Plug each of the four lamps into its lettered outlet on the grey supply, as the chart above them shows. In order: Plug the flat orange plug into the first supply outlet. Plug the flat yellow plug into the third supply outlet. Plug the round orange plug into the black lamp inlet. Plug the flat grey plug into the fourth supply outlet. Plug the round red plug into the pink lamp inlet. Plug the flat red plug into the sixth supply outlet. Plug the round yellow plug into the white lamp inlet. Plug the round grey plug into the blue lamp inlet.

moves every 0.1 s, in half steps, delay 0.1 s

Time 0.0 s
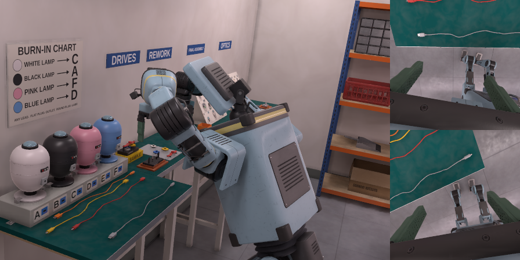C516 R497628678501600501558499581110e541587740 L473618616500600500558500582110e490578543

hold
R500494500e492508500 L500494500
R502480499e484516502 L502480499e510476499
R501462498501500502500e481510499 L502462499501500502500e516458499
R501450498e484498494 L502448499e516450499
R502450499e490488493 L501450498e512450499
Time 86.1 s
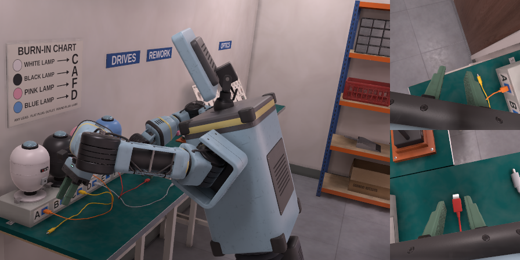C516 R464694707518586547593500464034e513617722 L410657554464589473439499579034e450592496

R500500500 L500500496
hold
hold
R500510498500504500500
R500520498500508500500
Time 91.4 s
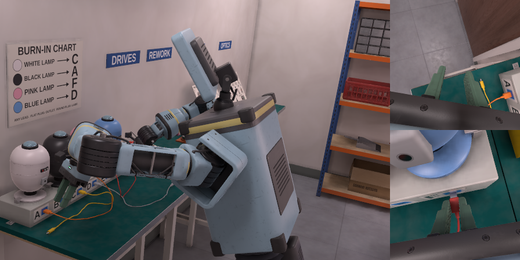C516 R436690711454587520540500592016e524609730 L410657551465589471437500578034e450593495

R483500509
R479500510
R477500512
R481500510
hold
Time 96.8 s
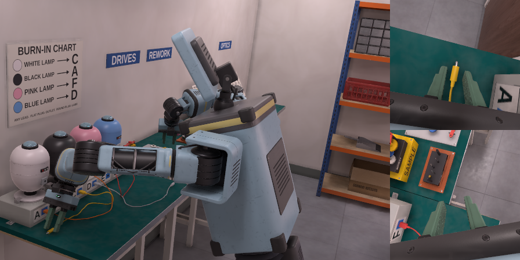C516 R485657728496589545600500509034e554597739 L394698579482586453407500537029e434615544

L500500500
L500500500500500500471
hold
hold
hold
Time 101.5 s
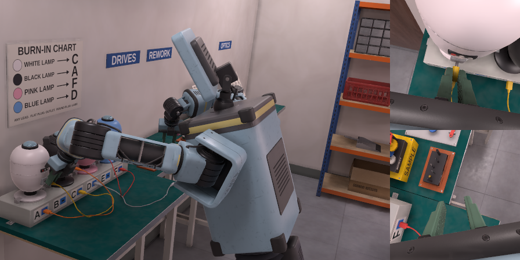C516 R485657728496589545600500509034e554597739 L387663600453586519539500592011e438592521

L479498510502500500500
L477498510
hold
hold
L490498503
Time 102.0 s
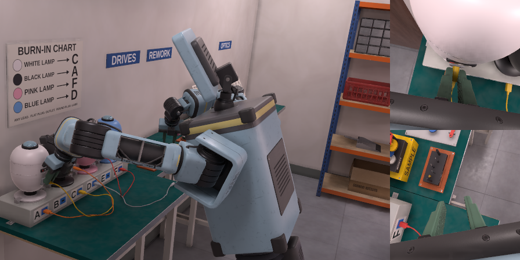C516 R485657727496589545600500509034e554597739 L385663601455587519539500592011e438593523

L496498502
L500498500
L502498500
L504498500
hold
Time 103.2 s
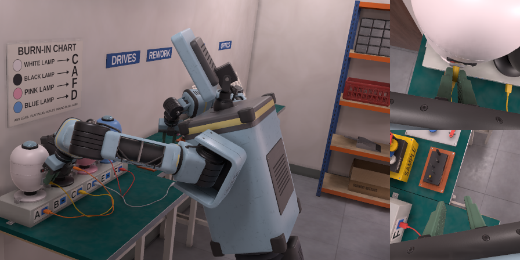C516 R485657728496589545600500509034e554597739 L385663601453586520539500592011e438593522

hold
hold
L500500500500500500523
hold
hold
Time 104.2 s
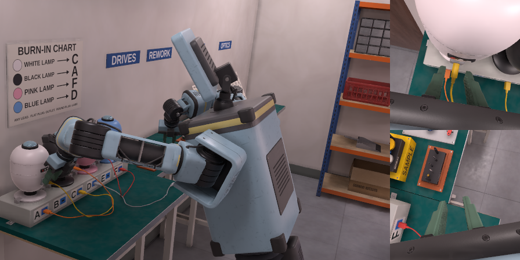C516 R485659725497589545600500506029e553598739 L387660600454586520539500592034e439592520

R523556442502522500500 L539464463500486498500
R527564434502524500500 L532474455500474498500
R527568432502526500500 L528486452500466498500
R525572440502526498500e436528481 L526496446500462498500
R520572450502526498500e440530481 L525500440500462498500
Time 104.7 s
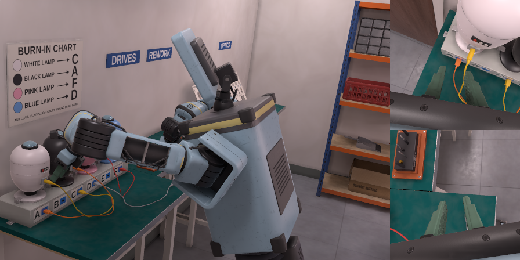C516 R492676709508588547599500485029e540603737 L396653589451587510519499598034e443588511

R513570465502522500500 L525502438500464496500e515494469
R510566481502518500500 L525506438500464496500
R505550492502514500500 L522504446500462498500
R504540498500510500500 L518508450500462498500
R500520500 L516504453500464498500
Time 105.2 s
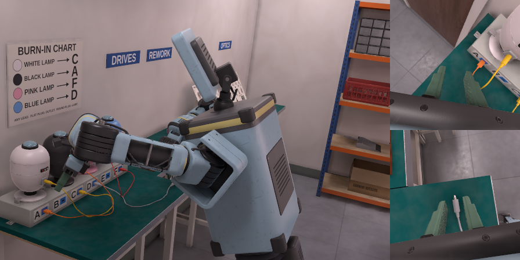C516 R495692703517587547594499467029e528612732 L403654572453588493484499599034e446587504

R500506500500502500500 L518506450500464496500
L518508448500462496500
L520508446500462498500e511500483
L520508448498464498500
L518506452498468498500
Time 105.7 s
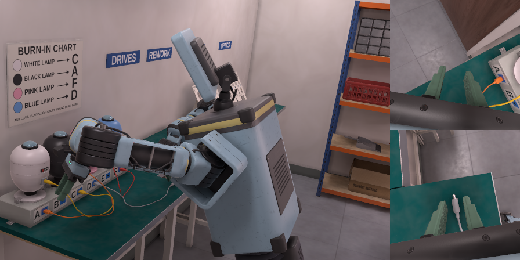C516 R495694703517587547594500466029e528614732 L407656558460589478451499587034e449588499

L513506463500476498500
L508504475500484498500
L505502488500492500500
hold
hold
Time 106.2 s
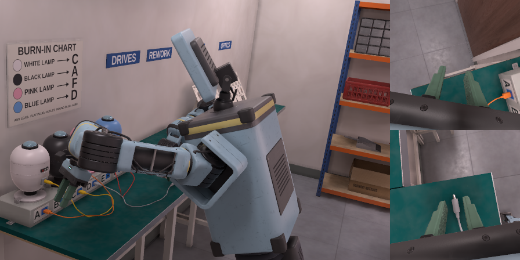C516 R495694703517587547594500466029e528614732 L410657551465589471437500577034e451590495

hold
R500508500
R498518500500502500500
R498522498
R498520498500502502500
hold
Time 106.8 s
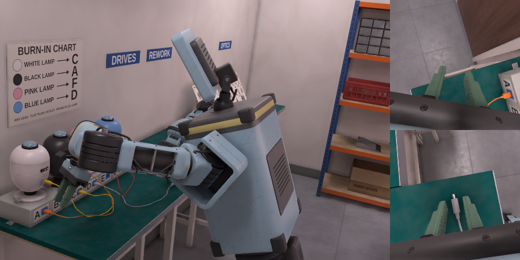C516 R495697703518587547594500465029e527615732 L410657551465589471437500578034e451590495

hold
R500500500
R500500500500500500471
hold
hold
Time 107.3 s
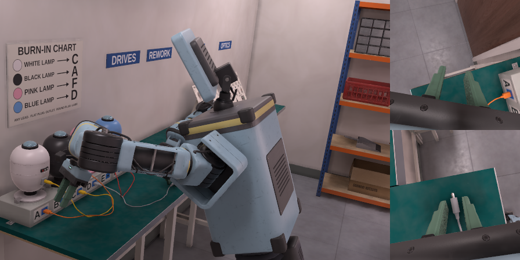C516 R494698702518587547593500464019e527616732 L410657551465589471437500578034e451590495

hold
hold
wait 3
R498488500500494500500
R498472500500484500500
R496456500500474500500
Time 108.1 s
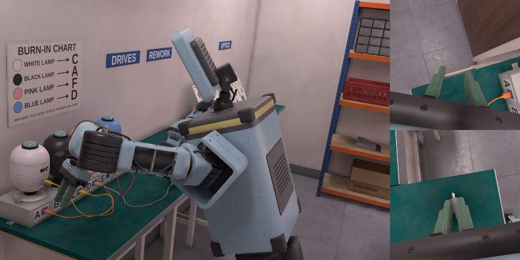C516 R494697702516587547595500468011e527616732 L410657551465589471437500578034e451590495

R492446501500468498500
R486444503500464500500
R478446504502464500500e515460507
R470450504502462500500e510458503
R460454505500462500500e510466501
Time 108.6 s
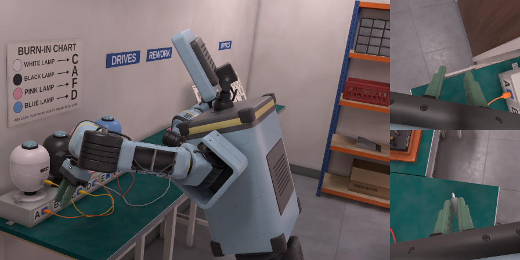C516 R490682703500586550600500499011e531607734 L410657551465589471437500578034e451590495

R452460506500464500500
R445464509500464500500
R440468507500462500500
R440468507500462500500
R442470507500462500500
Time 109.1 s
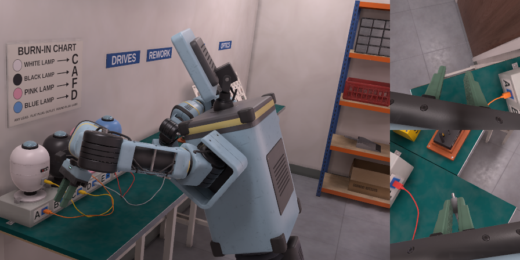C516 R476672705483587547594500534011e533600734 L410657551465589471437500578034e451590495

R442474505500462502500
R438476503500462502500
R434476503502462500500
R430478502502462500500e489482493
R432482498500462502500
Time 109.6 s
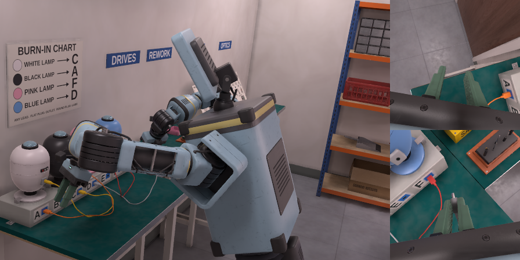C516 R459665706468587538576499565011e533596733 L410657551465589471437500578034e451590495

R438486497500462502500
R440490501500462500500
R438494505500464500500
R439498509500466500500
R453500510500474500500
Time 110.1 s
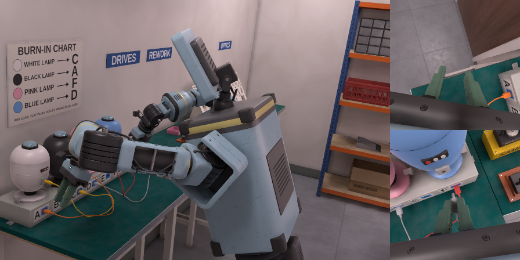C516 R442663706457587525549500587011e530595731 L410657551465589471437500578034e451590495

R471500508500482502500
R486500505
hold
hold
hold
R498500506
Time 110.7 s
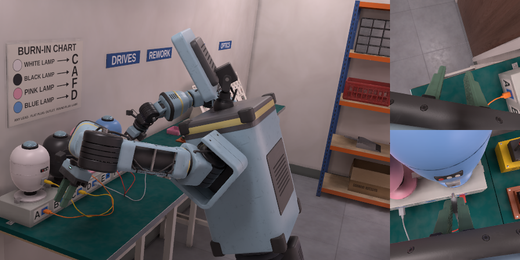C516 R436663708454586520540500592011e528596731 L410657551465589471437500578034e451590495

R495500510
R493500509500502498500
R490500505
R488500505
R488500505
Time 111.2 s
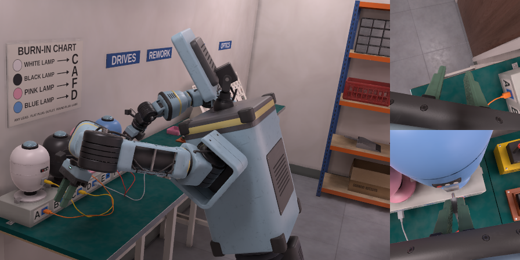C516 R434663709455587520540499591011e527596730 L410657551465589471437500578034e451590495

R487500507
R485500507500500502500
R481498510
R479498512
hold
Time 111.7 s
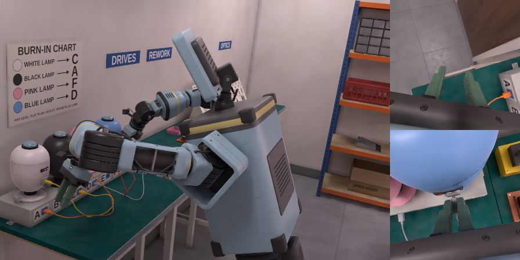C516 R432663710456587520540500592011e525597729 L411657551464589472437500578034e451590495

hold
R489498507
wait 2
R492500505
R498500502
R500500500
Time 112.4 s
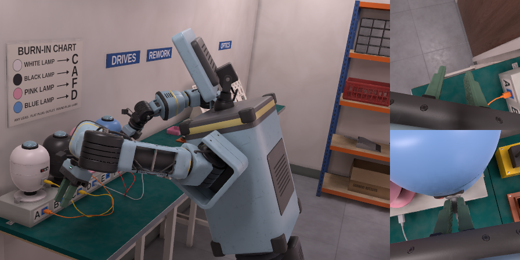C516 R431663711455587520540500592011e524597729 L410657551464589472437500578034e451590495

R502500498
R504500498
hold
hold
R500500500500500500500
hold
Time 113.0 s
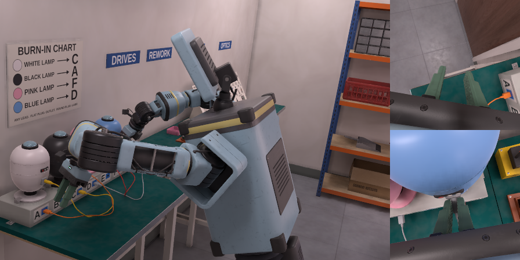C516 R431663711454586521540500591011e525597730 L410657551465589471437500578034e451590495

hold
hold
R502500500500500500523
hold
hold
hold
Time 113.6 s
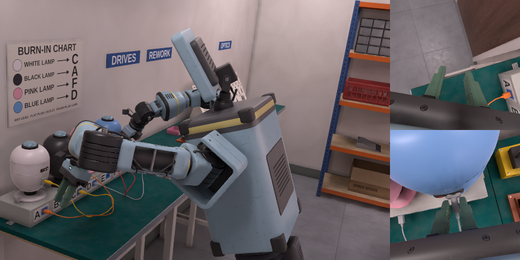C516 R431663711454586521540500591025e525597730 L410657551465589471437500578034e451590495

hold
hold
R504494498
R517480493
R533468489500502498500
R548462492498508498500
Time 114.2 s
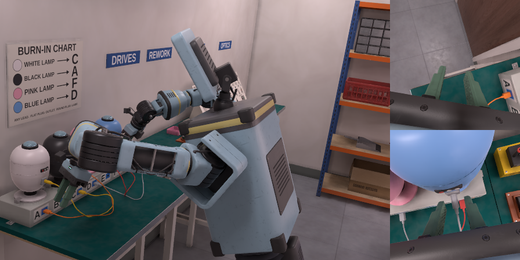C516 R434660710454586521541500591034e527596730 L410657551465589471437500578034e451590495

R554466500498516500500
R555476508498526500500
R555486516498534498500
R558496519498536496500
R560500523500536498500
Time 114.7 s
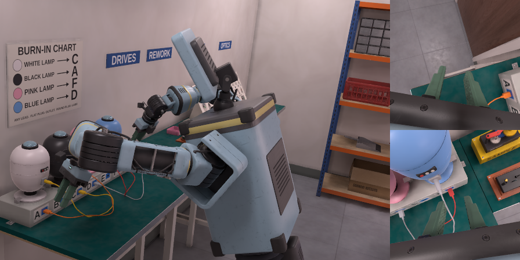C516 R449653711460587529560501580034e536593734 L410657551465589472437500578034e451590495

R562504527500536498500e531496512
R562506527498536498500e531498510
R554504524498536498500e525502508
R546506522498536498500e517504507
R546506522498538498500e515504507
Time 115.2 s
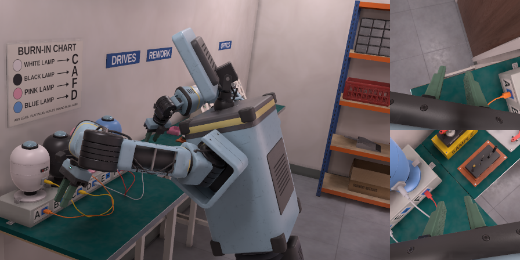C516 R465654718473588539583501556034e544593736 L410657551465589472437500578034e451589495

R548506522498538498500e519504507
R550508524498536498500e521506508
R552508526498536498500e525506508
R552508524500534498500e525508508
R546506520500530498500e523506506
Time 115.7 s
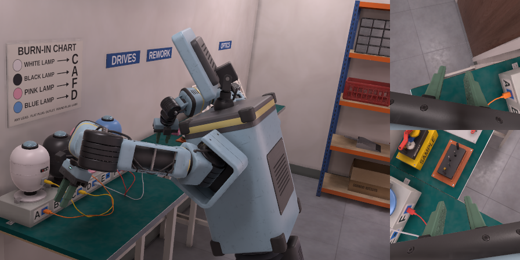C516 R478656725488589544597501524034e550595738 L410657551465589472437500578034e451589495

R533506515498524498500e516506505
R521504510500514498500e510504503
R510502503500506500500e504502502
R502500500500502500500e500500500
Re498500500
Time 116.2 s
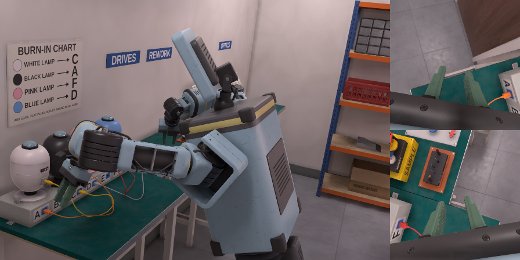C516 R485657728496589545600500509034e554596739 L410657551465589471437500578034e451589495

hold
hold
hold
hold
hold
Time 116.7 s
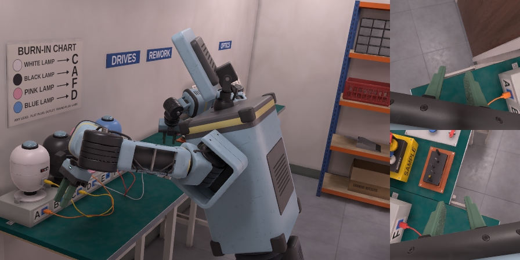C516 R485657728496589545600500509034e554596739 L410657551465589471437500578034e451590495

hold
hold
hold
hold
hold
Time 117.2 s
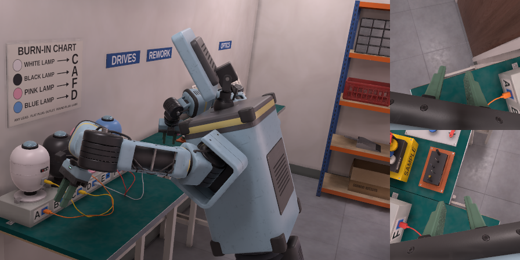C516 R485657728496589545600500509034e554596739 L410657551465589471437500578034e451590495

done
